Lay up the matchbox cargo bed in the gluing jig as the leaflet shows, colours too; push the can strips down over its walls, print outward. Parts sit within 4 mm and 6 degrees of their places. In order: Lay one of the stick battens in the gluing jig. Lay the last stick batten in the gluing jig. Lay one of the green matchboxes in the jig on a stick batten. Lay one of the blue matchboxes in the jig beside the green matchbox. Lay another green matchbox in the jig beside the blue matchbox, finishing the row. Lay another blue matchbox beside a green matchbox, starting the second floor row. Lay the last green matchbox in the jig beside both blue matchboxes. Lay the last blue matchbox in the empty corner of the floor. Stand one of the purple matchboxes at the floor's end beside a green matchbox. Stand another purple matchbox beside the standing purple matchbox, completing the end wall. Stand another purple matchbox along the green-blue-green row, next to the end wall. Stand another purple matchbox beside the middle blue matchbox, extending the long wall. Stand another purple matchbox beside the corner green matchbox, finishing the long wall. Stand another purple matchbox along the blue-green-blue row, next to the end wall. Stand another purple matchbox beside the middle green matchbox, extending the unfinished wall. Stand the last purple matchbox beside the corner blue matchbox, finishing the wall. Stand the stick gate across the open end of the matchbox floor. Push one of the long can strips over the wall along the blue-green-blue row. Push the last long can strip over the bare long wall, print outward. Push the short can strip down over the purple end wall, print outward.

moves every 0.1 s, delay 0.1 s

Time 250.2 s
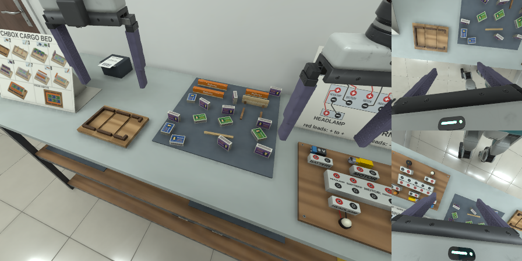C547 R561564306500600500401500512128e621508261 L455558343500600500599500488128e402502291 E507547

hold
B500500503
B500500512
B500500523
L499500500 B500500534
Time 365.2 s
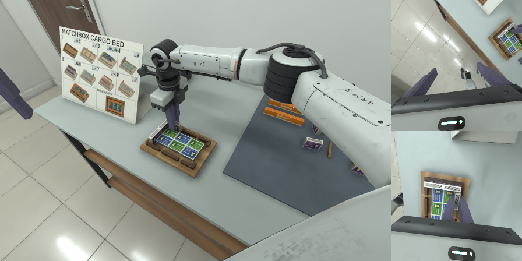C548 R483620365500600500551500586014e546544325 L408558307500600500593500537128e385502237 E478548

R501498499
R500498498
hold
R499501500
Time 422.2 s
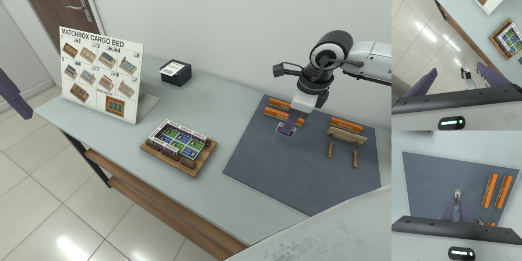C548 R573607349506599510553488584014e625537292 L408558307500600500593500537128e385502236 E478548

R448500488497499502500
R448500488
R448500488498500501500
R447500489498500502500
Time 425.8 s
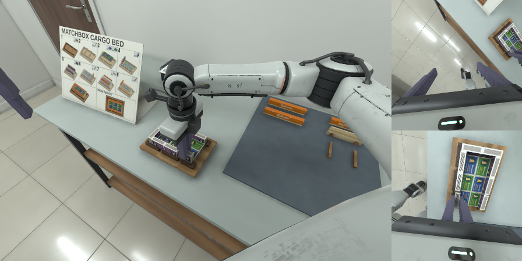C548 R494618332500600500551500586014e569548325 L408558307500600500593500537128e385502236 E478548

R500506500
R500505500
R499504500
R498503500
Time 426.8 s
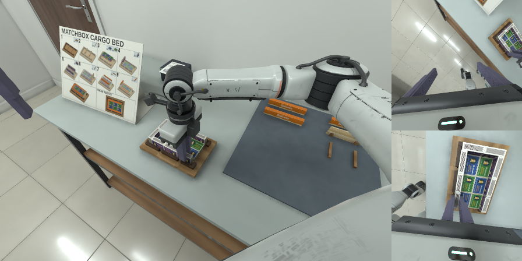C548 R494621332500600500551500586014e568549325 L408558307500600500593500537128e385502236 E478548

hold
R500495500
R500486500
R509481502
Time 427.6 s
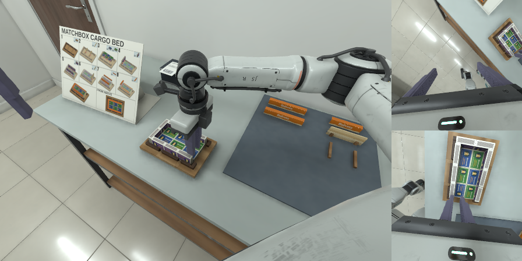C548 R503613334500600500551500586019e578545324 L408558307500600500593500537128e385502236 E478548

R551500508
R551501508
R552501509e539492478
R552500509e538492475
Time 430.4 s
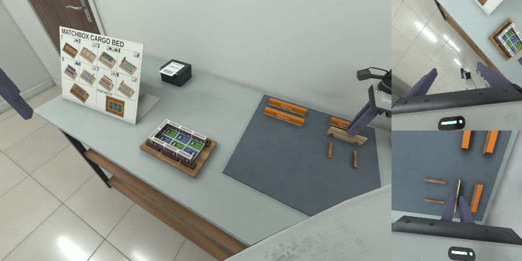C548 R640619356500600500550500586016e630537283 L408558307500600500593500537128e385502236 E478548

hold
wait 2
R499506500
R499511500
R500513501
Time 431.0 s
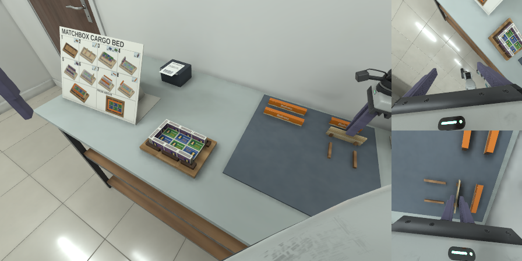C548 R640620357500600500550500586016e630537284 L408558307500600500593500537128e385502236 E478548

R500512500
R500508500
hold
hold
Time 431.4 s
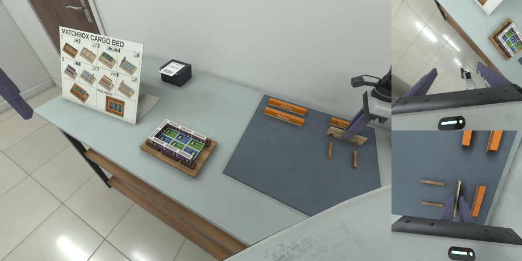C548 R640624357500600500551500586016e629538285 L408558307500600500593500537128e385502236 E478548

R500499500500500500484
hold
hold
hold
hold
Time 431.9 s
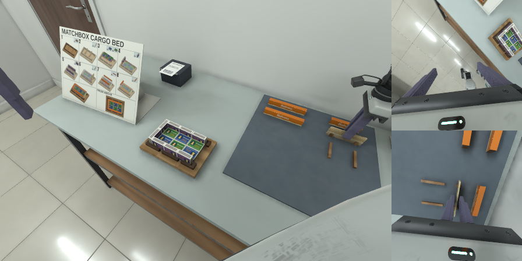C548 R640624357500600500551500586005e629538285 L408558307500600500593500537128e385502236 E478548

hold
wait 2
R500491500
R500480500
R498469500
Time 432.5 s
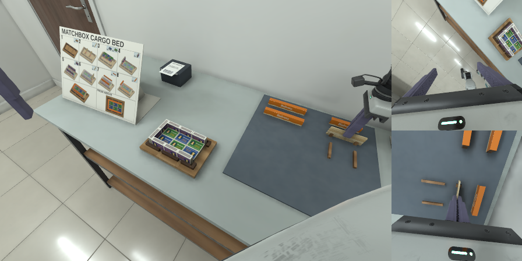C548 R640624357500600500551500586003e629537284 L408558307500600500593500537128e385502236 E478548

R492464499500499501500
R477471496500494501500
R461483494501487502500
R452492492502483502500
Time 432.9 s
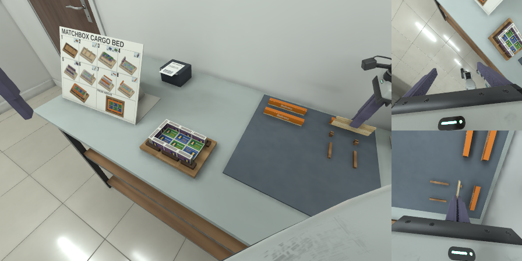C548 R637610356500600500549500587003e631535281 L408558307500600500593500537128e385502236 E478548

R447498492502482503500
R446501492501482503500
R446501492501481503500
R446500491502481503500
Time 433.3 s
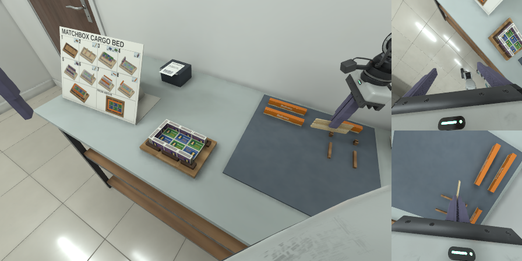C548 R612607353496600503522498598003e632534278 L408558307500600500593500537128e385502236 E478548

R446500491503482503500
R446500492503482503500
R446500492503481502500
R447500492503481502500
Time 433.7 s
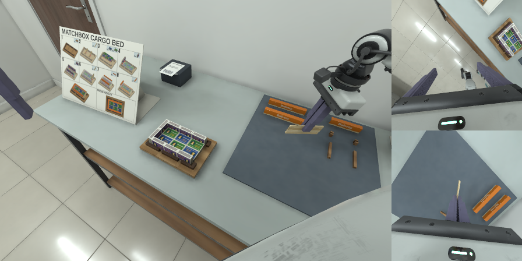C548 R588607349492600506493494600003e631535280 L408558307500600500593500537128e385502236 E478548

R447500492503482502500
R446500492503482502500e489503521 Le500500500
R446500492504482502500
R446499492504481502500
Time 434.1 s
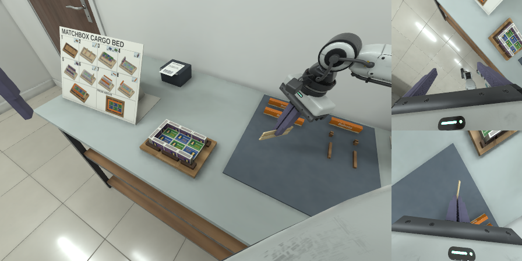C548 R567607346488599507469489594003e627537288 L408558307500600500593500537128e385502236 E478548

R447501490504481501500
R447500492505482501500
R446499492504482502500
R446499492504482502500
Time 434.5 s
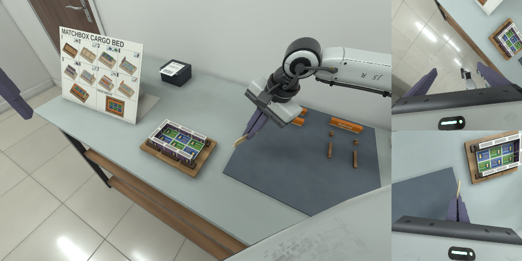C548 R543607342484598510443483581003e618539300 L408558307500600500593500537128e385502236 E478548

R447500492505482501500e467503528
R450500492505483501500e467503525
R455501493505485501500e469503521
R469507495504490501500
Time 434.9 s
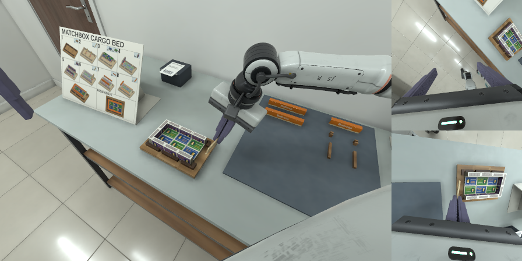C548 R517607338480597512422477558003e604542313 L408558307500600500593500537128e385502236 E478548

R485511498
R495508499500499501500
R499503500
hold
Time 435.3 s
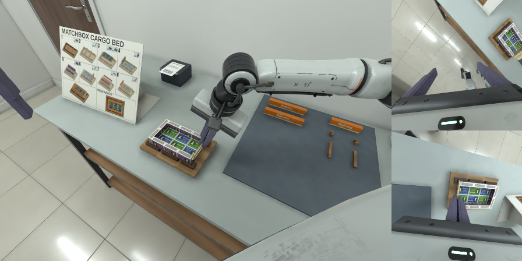C548 R508610337478597513417474550003e597543317 L408558307500600500593500537128e385502236 E478548

hold
hold
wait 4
R500503500
R499507500
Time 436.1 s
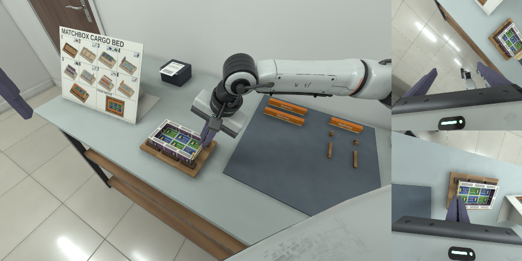C548 R508611337477597513417474550003e598543317 L408558307500600500593500537128e385502236 E478548

R499510500
R499512500
R499511500
R500508500
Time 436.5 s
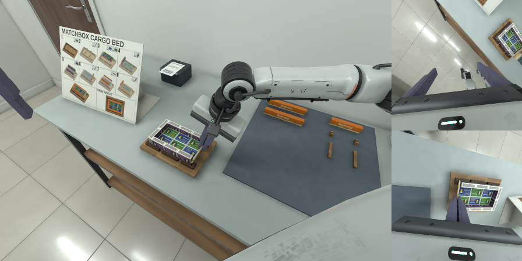C548 R508615337478597513417474550003e597545317 L408558307500600500593500537128e385502236 E478548

R500505500
R500503501
R498501501
R497500501
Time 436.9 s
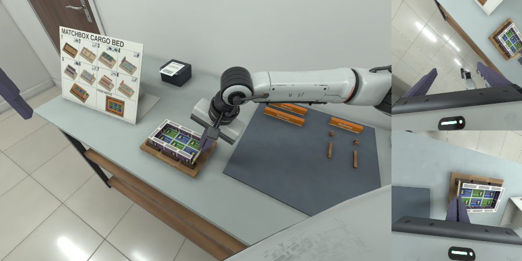C548 R508617337478597513417474550003e597546317 L408558307500600500593500537128e385502236 E478548

hold
R500500501
R500501501
R500502500
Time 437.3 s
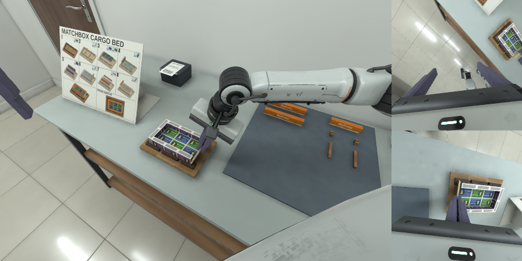C548 R507617337478597513417474550003e596546317 L408558307500600500593500537128e385502236 E478548

hold
hold
R501500499
R502500499499499499500
R501501500497500495500
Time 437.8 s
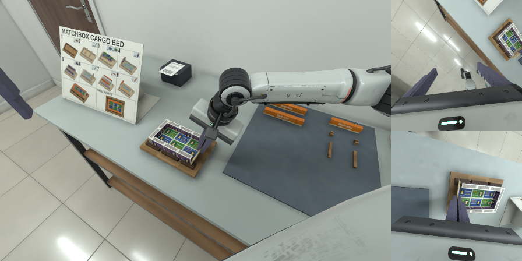C548 R507618337478597513417474550003e596547317 L408558307500600500593500537128e385502236 E478548

R499502501495500490500
R498503502493500487500
R497504502492500487500
R498504501495500491500
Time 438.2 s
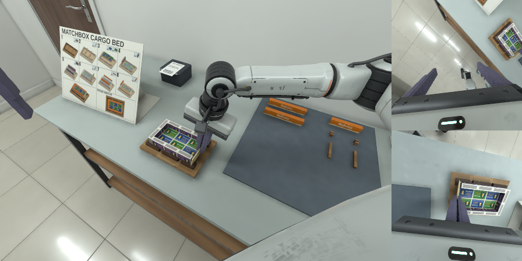C548 R507618338490599506415489551003e587546321 L408558307500600500593500537128e385502236 E478548

R498504500498500495500
R499503500499500498500
hold
R500501500
